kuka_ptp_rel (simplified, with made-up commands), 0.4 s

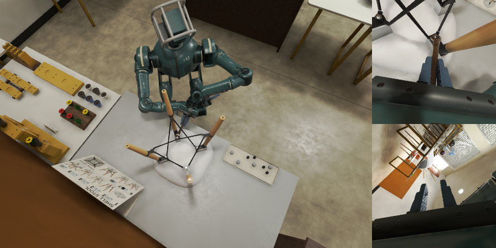R joints 78 3 -108 96 30 22 77, 256 250 799, -39 92 -1, -76 -31 57, 28. L joints 104 34 -97 116 -113 55 63, 490 0 856, 54 -44 -72, -54 -84 11, 12. Torso joints 187. Base. Camera 1003 37 2003, -41 -2 -91, 9 99 -6

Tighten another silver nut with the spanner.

L: PTP_REL {A1 -0.34, A2 3.34, A3 -0.55, A4 -2.49, A5 7.98, A6 -6.10, A7 -15.15}
L: GRIP(0.0)
